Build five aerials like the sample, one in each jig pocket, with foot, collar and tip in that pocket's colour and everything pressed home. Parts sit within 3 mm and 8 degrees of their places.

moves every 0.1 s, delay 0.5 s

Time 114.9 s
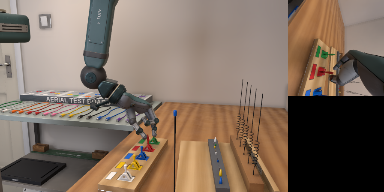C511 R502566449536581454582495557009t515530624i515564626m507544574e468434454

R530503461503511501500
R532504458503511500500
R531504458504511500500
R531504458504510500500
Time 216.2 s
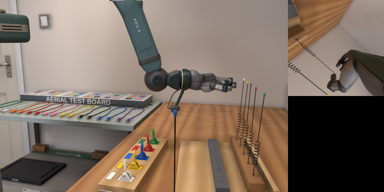C511 R569539456582510443557498582017t517525606i517569608m506544574e470451460

R500513502
hold
R500500501
hold
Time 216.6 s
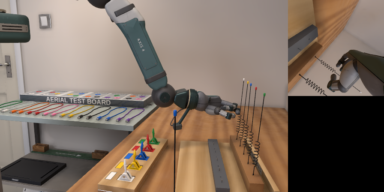C511 R572558456579523443558500581017t517525606i517569608m506544574e469466460

Rt500505500i500495500
R503500498
R505500497i500495500
R504500497t500502500i501495500
R502500498i501495500
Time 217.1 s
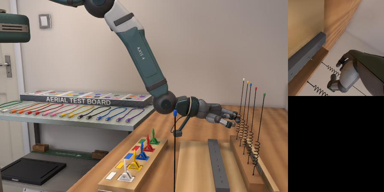C511 R572562457579524444558501582017t517525606i517569608m506544574e469469460

R501500499500500500500t500502500i500495500
Rt500503500i500495500
Rt500504500i500495500
Rt500504500i500495500
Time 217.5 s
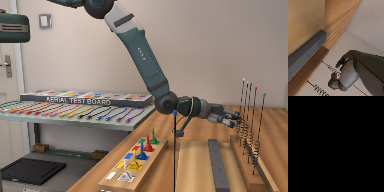C511 R573562456579524443558501581009t517530606i518563608m506544574e468470460

Rt500504500i500500499
Rt500500499i500498498
R499500501t501501498i501496497m500500498
R498500503t501502497i501494497m500500497
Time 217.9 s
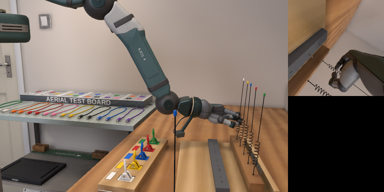C511 R574562455579524443558501581003t517533607i518557608m506544574e468471459

R497499504t501503498i501496498m500500497
R497499503t500504499i501495499m500500497
R499498501m500500497
R500495500500500500500t500504498m500500497
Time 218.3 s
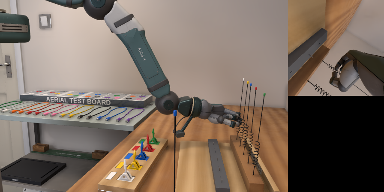C511 R573562455579524443558501581002t517534606i519556607m506544573e468471460

R500491500m500500497
R500489500
R500488500m500500497
R500488500
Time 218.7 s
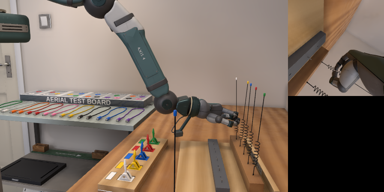C511 R572561457579524444558501582000t518534606i519555608m506544569e469470460

R500489500i501495497m500500497
R500491500
R500494499
hold
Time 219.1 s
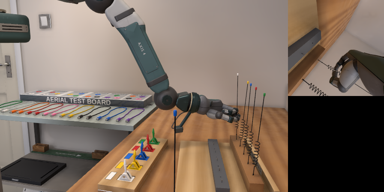C511 R573557457579524444558501582000t518535606i519555608m507544566e469465460

hold
hold
R490499494500501500500
R478497487500502500500
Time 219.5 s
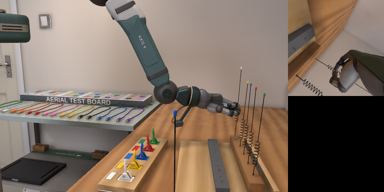C511 R573553457579524444558501582000t518535606i519555608m507544563e470460460

R467495479501503499500
R460494473501504499500
R457494470500505499500
R455494469500506499500
R455494469500506499500
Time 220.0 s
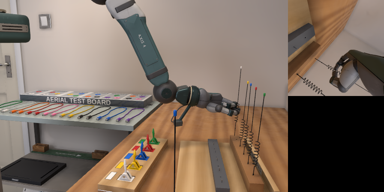C511 R569553455579524443559501581000t518535606i519555608m507544563e470457459

R455494469500506499500
R454494468500507498500
R455494468500507498500
R455495468499508499500
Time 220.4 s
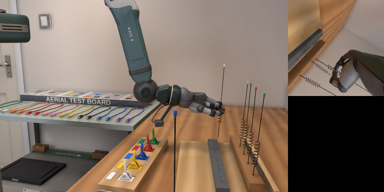C511 R552550444575523438564499577000t518535606i519555608m507544563e470448453

R455494468499508499500
R455494468500508499500
R455495469500509499500
R457497470499509498500
